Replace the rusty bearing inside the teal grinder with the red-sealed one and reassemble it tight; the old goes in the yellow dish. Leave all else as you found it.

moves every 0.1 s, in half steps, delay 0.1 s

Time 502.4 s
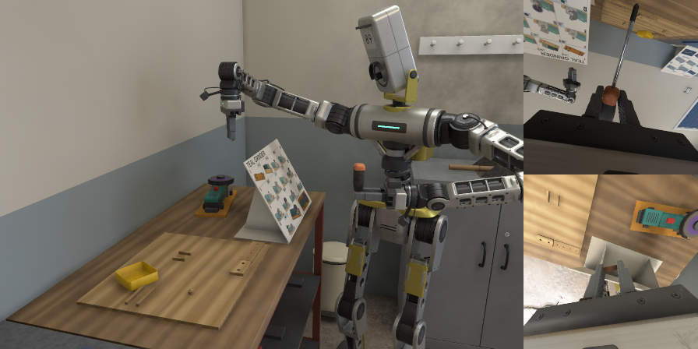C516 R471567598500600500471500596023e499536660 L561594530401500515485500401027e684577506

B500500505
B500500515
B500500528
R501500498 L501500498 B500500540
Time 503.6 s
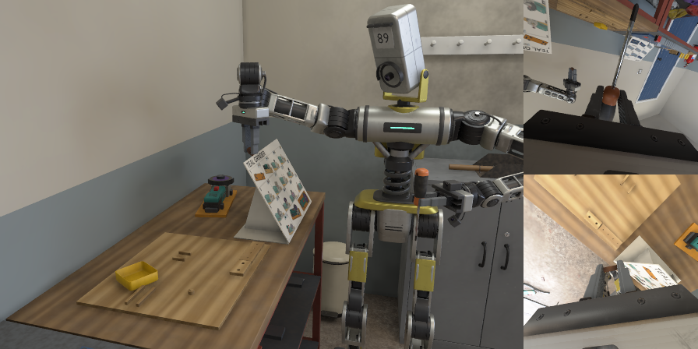C516 R494567535500600500432500573023e492536603 L605594513404500471529501404026e726577545

B500500567
B500500560
B500500551
B500500540
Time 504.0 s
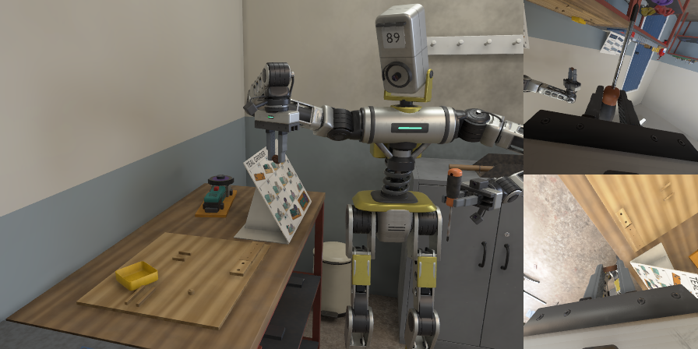C516 R509567516500600500421499561023e496536585 L622594512410500455545501410026e735577562

R499500502 B500500528
R496500502 L498500499 B500500515
L496500499
hold
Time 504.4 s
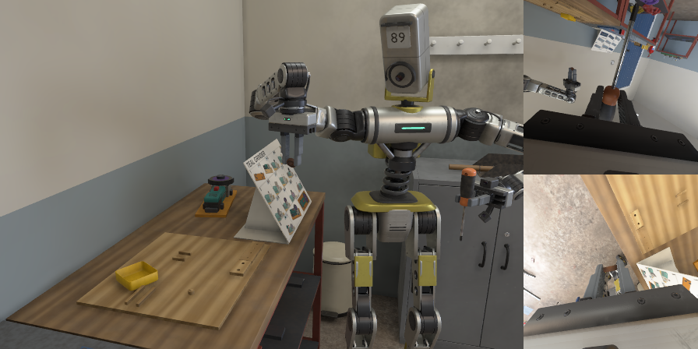C516 R516567508500600500417500555023e499536574 L630594513414500449551500414026e739578572

hold
hold
hold
B504500498
B512500494
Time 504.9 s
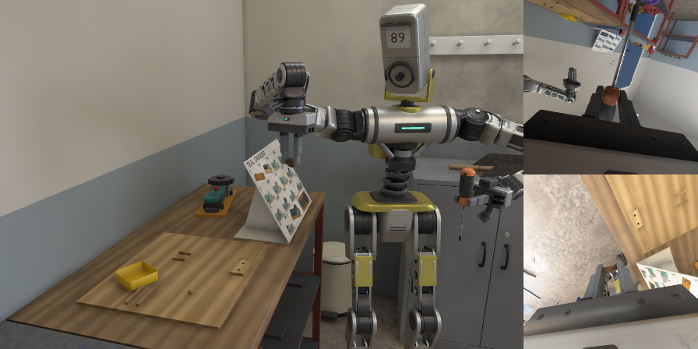C516 R516567508500600500417500555023e499536574 L629594513414500449551500414026e739578571

B522500489
B532499484
B541499480
R498502499 B548499476
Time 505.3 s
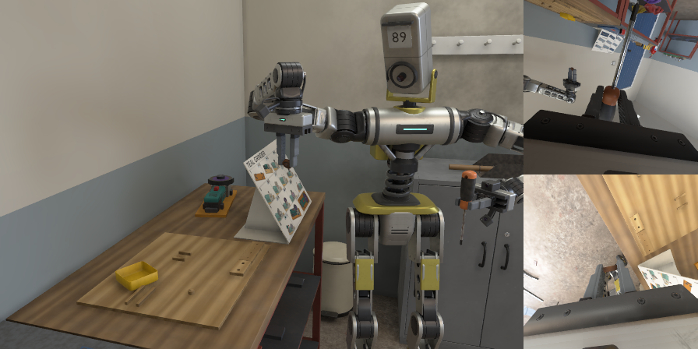C516 R512567502500600500419500559023e497536566 L625594502412500453547500412026e737578553

B554499472
L498500499 B559498469
B564498468
B567498466
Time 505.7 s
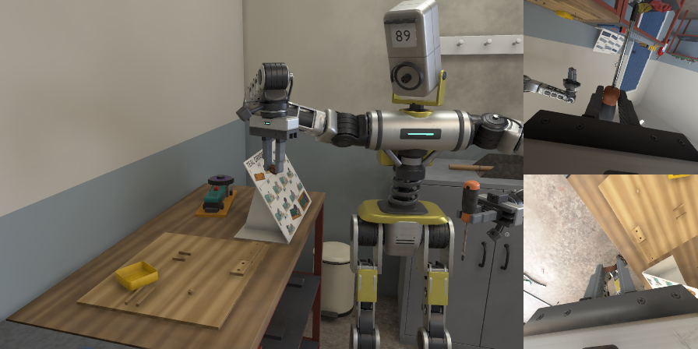C516 R503567489500600500423500564023e493537557 L616594481409500459541500409026e732578527

B569498465
B569498465
R499500502 B568498465
B566498466
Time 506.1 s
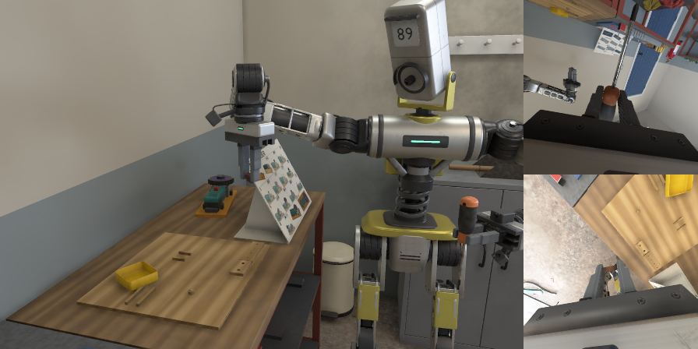C516 R489567472500600500431500572023e486537540 L601594452405500469531501405026e721578486

B563498468
B558498471
B551499474
B544499478
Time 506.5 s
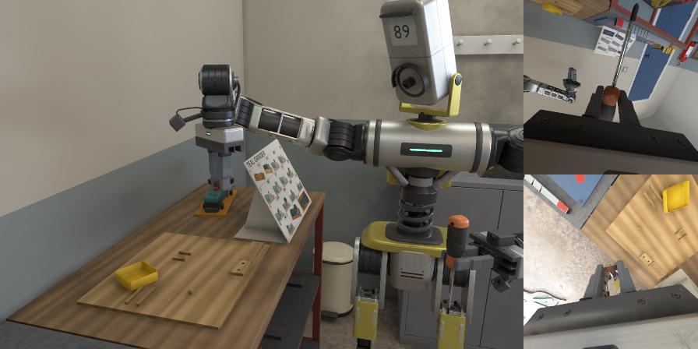C516 R473568457500600500439500579023e477537524 L582595425402500479521501402026e703578443

B536499482
R500498500 L502500501 B527500486
B518500490
R503498502 L503498502 B509500495
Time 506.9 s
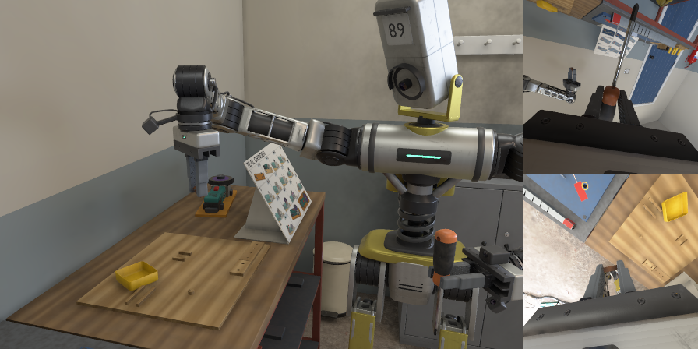C516 R465568450500600500443500582023e473536518 L572595413401500484516501401026e697578429

B502500496
B499500490
B500500479
B501500469
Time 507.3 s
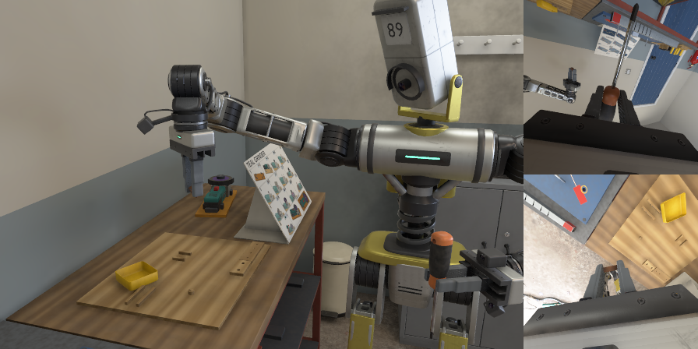C516 R463567453500600500445500583023e473536521 L569594412401500487513500401026e693578423

R497502501 B501500460
L497500501 B500500452
B500500444
R499500502 B500500437
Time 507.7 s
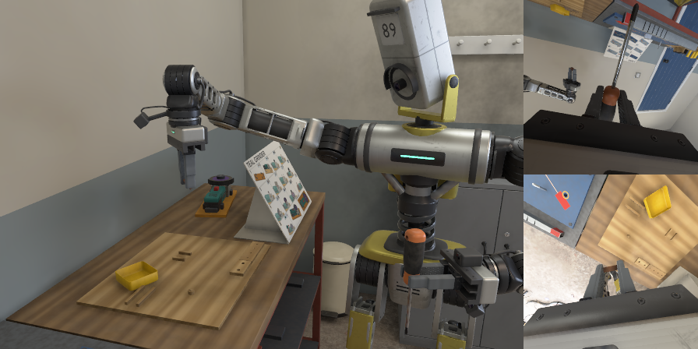C516 R456567471500600500456500590023e475537539 L556594417400500500500501400026e679578411

R499500502 L500500500 B500500431
B500500426
B500500423
B500500421
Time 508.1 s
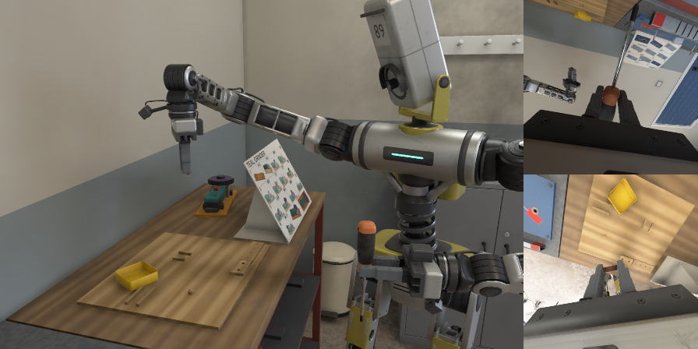C516 R451567502500600500476500597023e484537566 L537594429402500521479500402026e655578396

B500500420
B500500419
B500500420
B500500423
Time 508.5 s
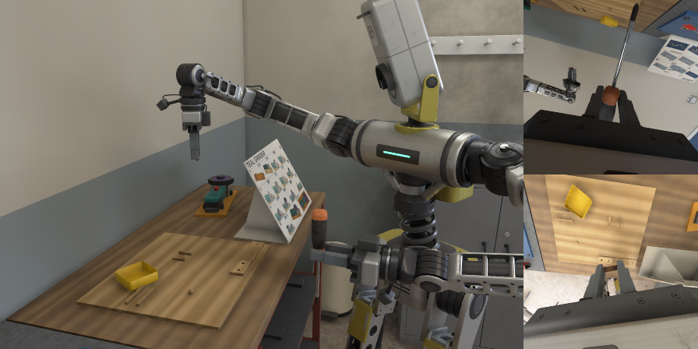C516 R452567534500600500497500600023e496537586 L521594444409500541459501409026e633578388

B500500428
B500500433
B500500438
B500500445
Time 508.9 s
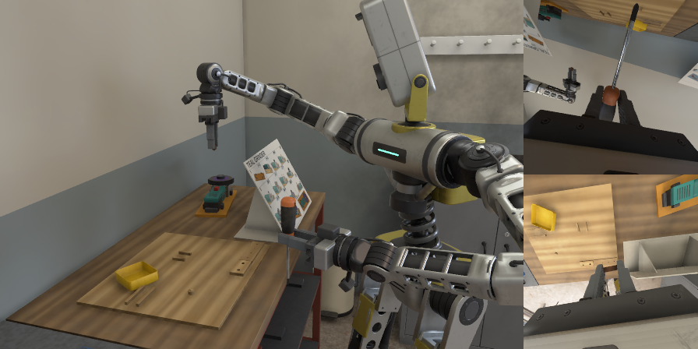C516 R462567569500600500521500598023e520537611 L507594465422500562438500422026e599578384

B500500453
B500500462
R499498497 B500500471
L501500498 B500500481
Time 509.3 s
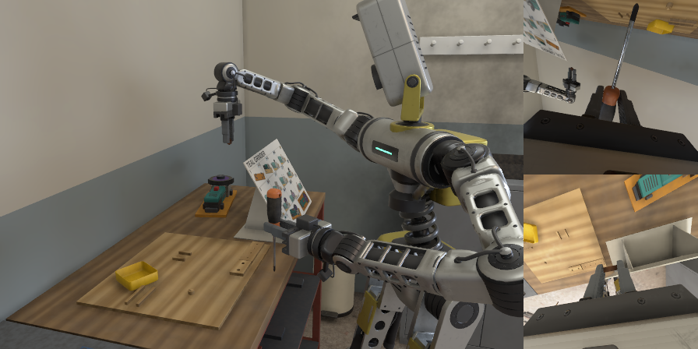C516 R470567586500600500533500594023e530537618 L502594477430500571429500430026e586578384

R499500497 B500500491
hold
hold
hold
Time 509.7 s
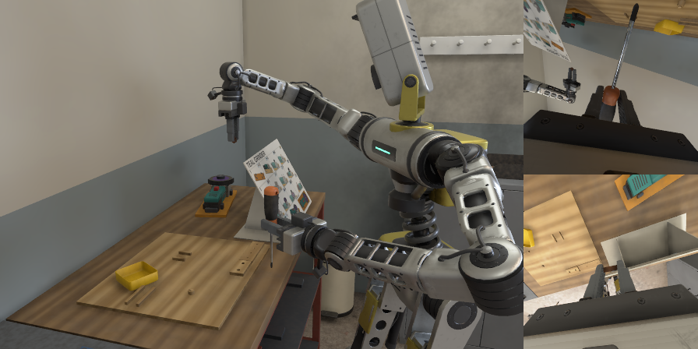C516 R473567590500600500537500593023e534537621 L501595480432500574426501432026e582578385

hold
L494506498494496494500
L487510498489492488500
L486512500485492486500
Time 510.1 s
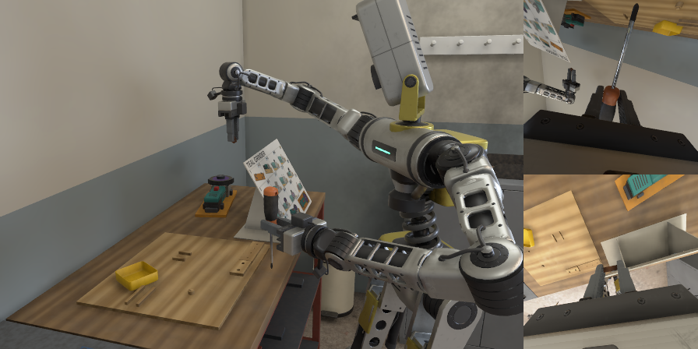C516 R473567590500600500537500593023e534537621 L500595480431502573427501431026e582577385

L487514498484492485500
L486516496484490485500
L486516496485490486500
L486516496487490484500
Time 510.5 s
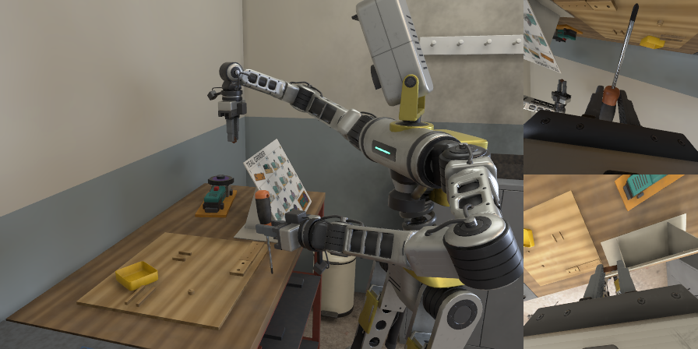C516 R473567590500600500537500593023e534537621 L497598479427519566433500426026e573564386

L480520494482482476500
L469528492477470466500
L466536487474460456500
L465538484473454454500
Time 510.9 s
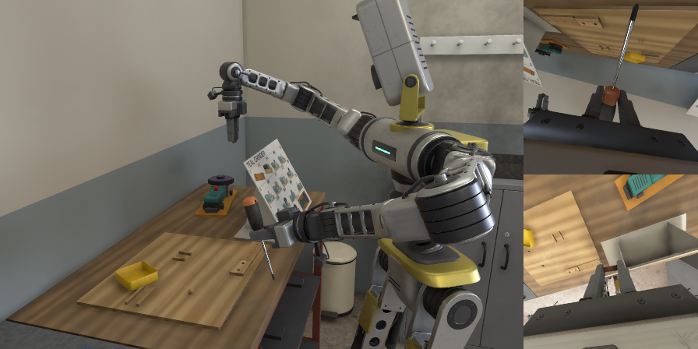C516 R473567590500600501537500593023e534537621 L492604478424543549446502416026e558545394

L466536482477448451500e423396607
L468536484482444450500e433410616
L468534484490438450500e445450602
L468534486497430450500e449512567
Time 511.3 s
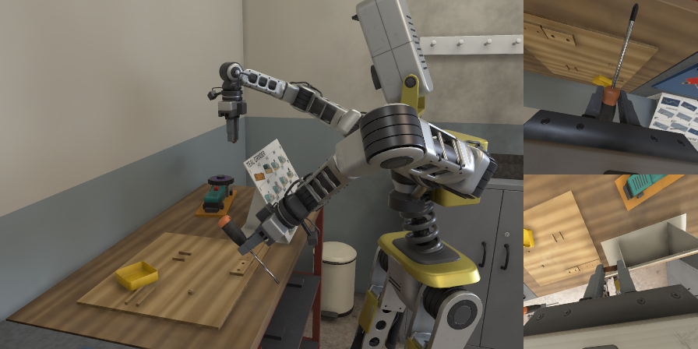C516 R473567590500600500537500593023e534537621 L484612474434574512483501401026e544528417

L472538489504424447500e449552548
L472540491514416447500e451562549
L470540495519406453500e455560557
L466538497524400463500e463562552
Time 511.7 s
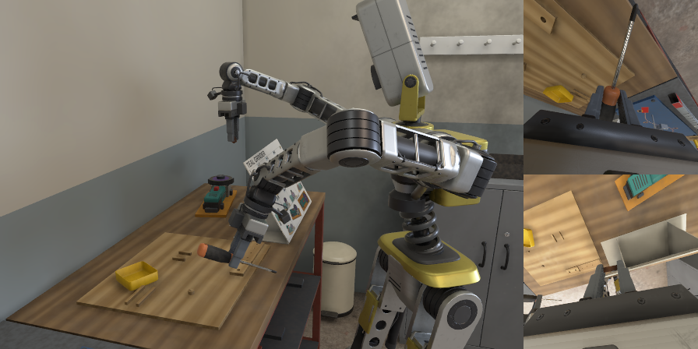C516 R473567590500600500537500593023e534537621 L477620472469594486542501409026e533540428

L464536500528398473500e469564547
L465540499523406484500e480558537
L468550498515422491500e483558537
L479568498509454497500e490554527
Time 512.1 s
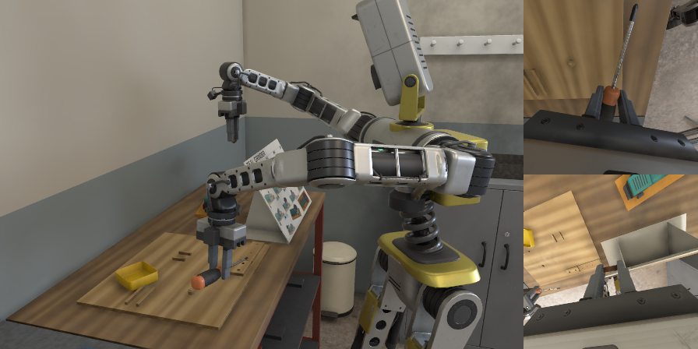C516 R473567590500600500537500593023e534536621 L470629471497600492592500460026e528553437

L493580500
L498570499
L498546499
L498522499
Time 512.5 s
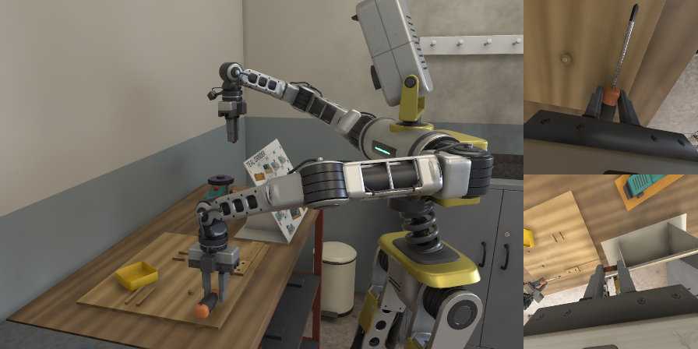C516 R473567590500600500537500593023e534537621 L469643471499600494596500473026e527563441

L500508500
hold
hold
hold
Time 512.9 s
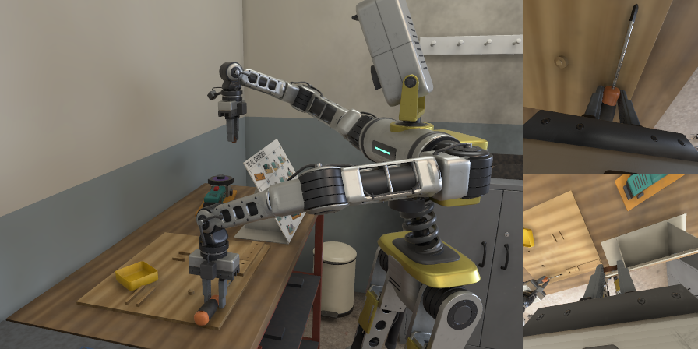C516 R473567590500600500537500593023e534537621 L469646472498600494596500472026e527563441

hold
L500498500500500500529
hold
hold
hold
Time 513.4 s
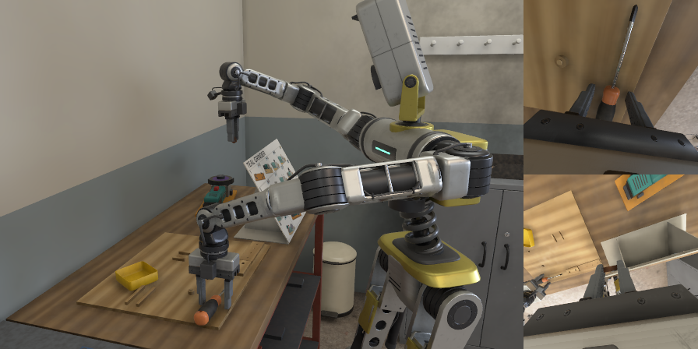C516 R473567590500600500537500593023e534537621 L469645472498600494596500472055e527563441

L501488498
L501468498
L501448498
L502434497
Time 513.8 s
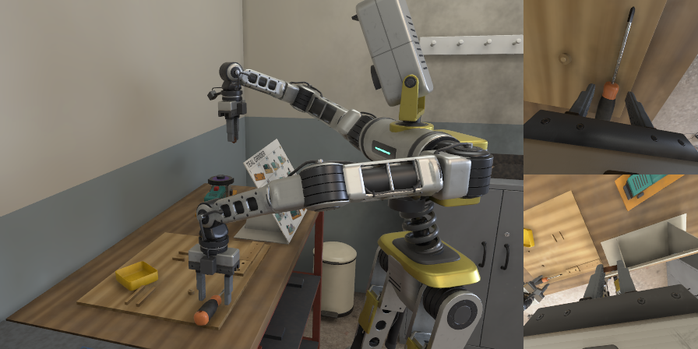C516 R473567590500600500537500593023e534537621 L469639471498600494596500472055e527559439

L518436480
L540452457e521450435
L560468434501500498500e535452413
L572472423504500498500e549454403
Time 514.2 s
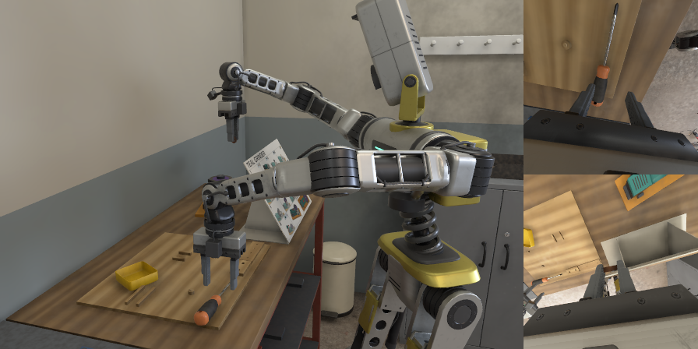C516 R473567590500600500537500593023e534536621 L476628463498600494596500472055e532549425

L577474419
L578472417
L577472416502500497500
L577472416504500498500
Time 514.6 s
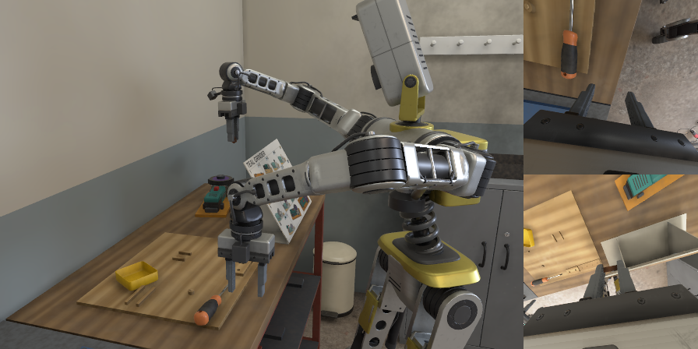C516 R473567590500600500537500593023e534537621 L493622445498600496596501472055e547542405

L577474416504500498500e590484425
L578474417e593488434
L572474423502500497500e592498443
L564478432e586506453
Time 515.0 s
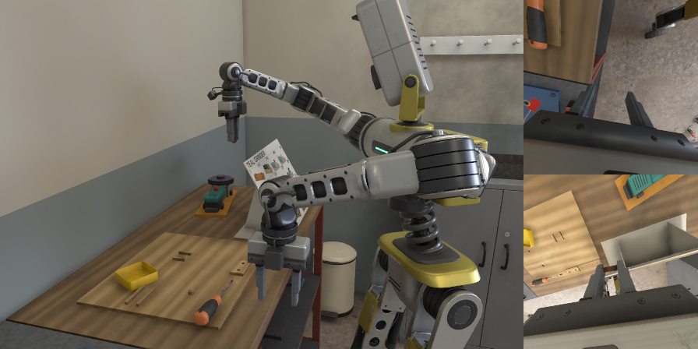C516 R473567590500600500537500593023e534537621 L509616428499600499596501472055e567540390

L551484445501500498500e571514465
L536488459501500498500e551520476
L521492475e530518486
L509498489e513508494
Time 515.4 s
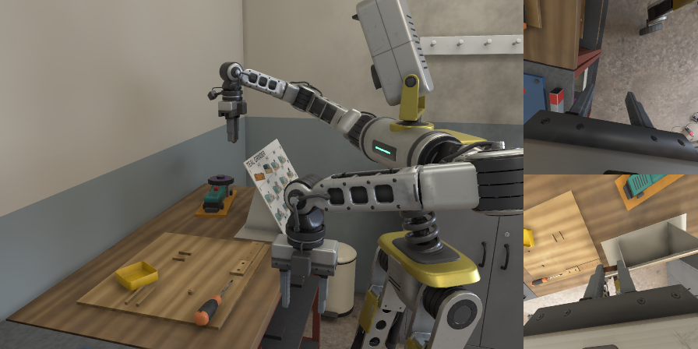C516 R473567590500600500537500593023e534537621 L518613419499600500596501472055e580543384

Le500502500
hold
hold
B500500502
B500500509
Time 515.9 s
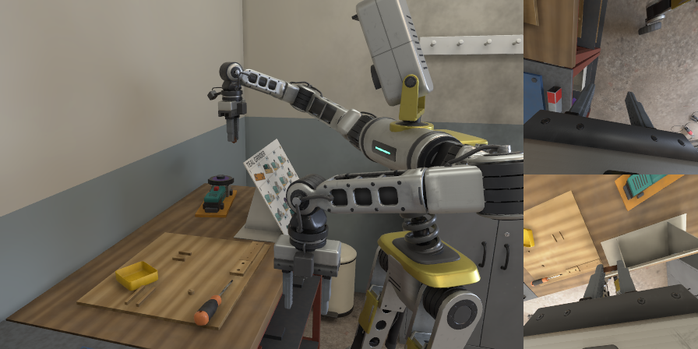C516 R473567590500600500536500593023e533537620 L518613419500600500596500472055e580544384

B500500518
B500500528
R499500497 L501500498 B500500537
B500500546
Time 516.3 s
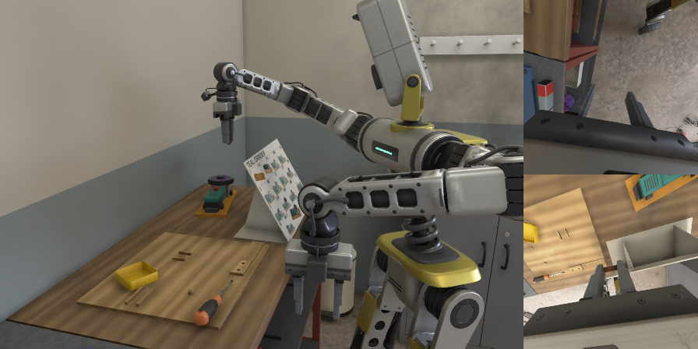C516 R468567582500600500531500595023e528537617 L524613414500600500598500478055e586544383

B500500553
L501500498 B500500560
R499500497 B500500567
L501500498500498500500 B500500572
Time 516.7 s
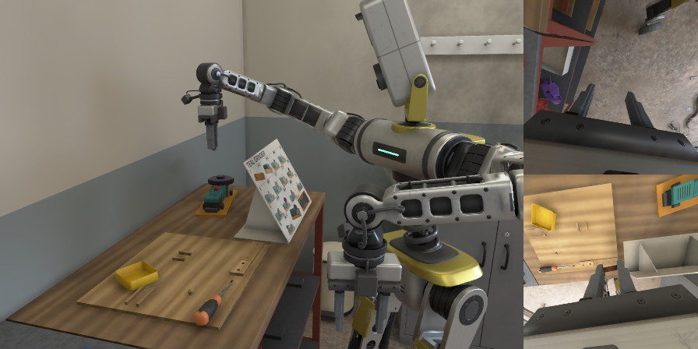C516 R457568554500600500512500599023e508536600 L545613401500600500600500498055e613544383

B500500576
R500498500 B500500579
B500500581
B500500581
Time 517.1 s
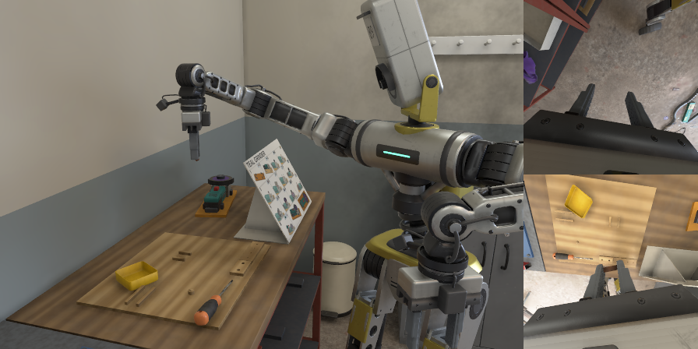C516 R451567519500600500488500599023e490536575 L572613391500600500598500522055e643544390

B500500580
B500500579
B500500576
B500500572
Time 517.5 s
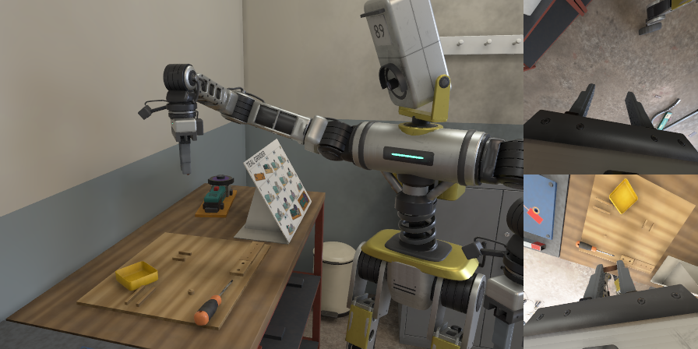C516 R453567488500600500467500595023e480536554 L598613387500600500591500542055e665544400

B500500567
B500500561
B500500554
R499500502 B500500547
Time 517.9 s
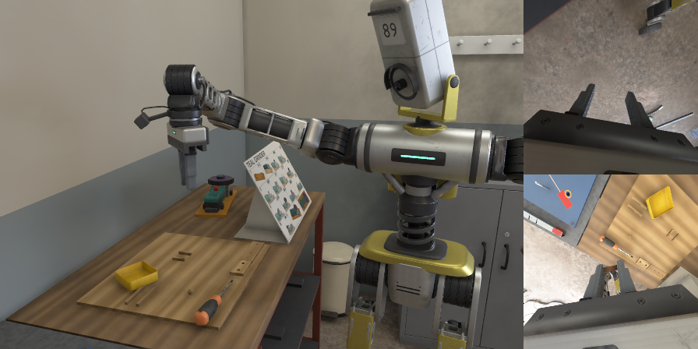C516 R461567457500600500448499585023e473536524 L625613390500600500580500560055e690544419

L497500501 B500500538
R499500502 B500500529
R499500502 B500500519
B500500510
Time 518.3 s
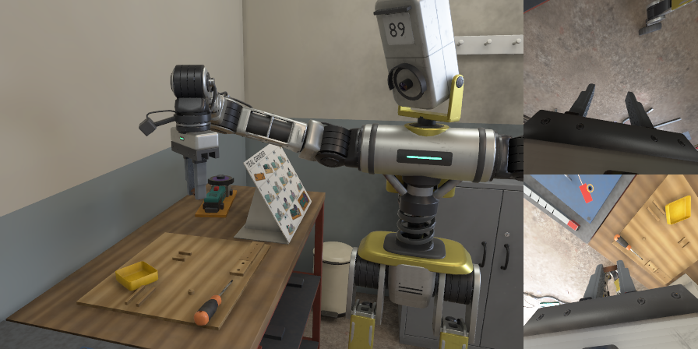C516 R466567445500600500441499580023e473536514 L635613393500600500574500567055e697544426

R499500502 L498500499500502500500
hold
R499500502
hold
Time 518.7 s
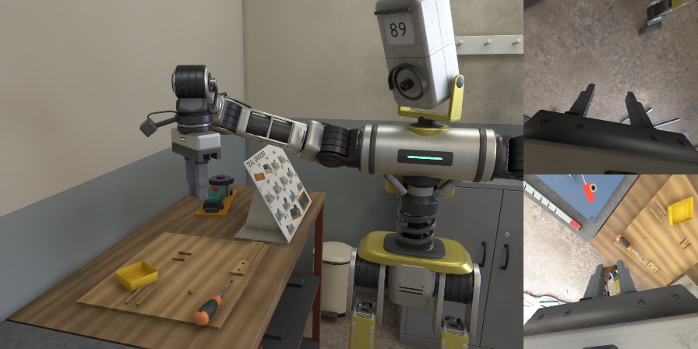C516 R467567444500600500440500580023e472537512 L636613393500600500574500567055e698544428

hold
R499502502
R493512507
R483524515
R470542528
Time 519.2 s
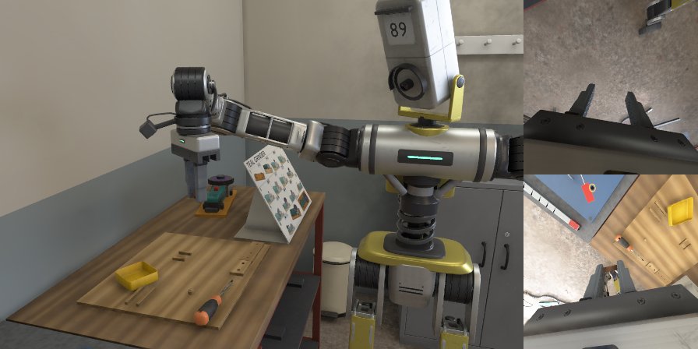C516 R465570446500600500440500580023e472538514 L636613393500600500574500567055e698544428

R460556539
R452566552
R445572562
R441572569
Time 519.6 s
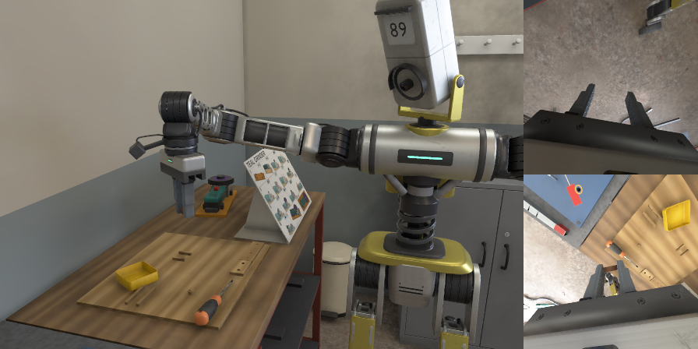C516 R457582454500600500440500580023e470545521 L636613393500600500574500567055e698544428

R439568570
R437566574
R436564575
R438564576
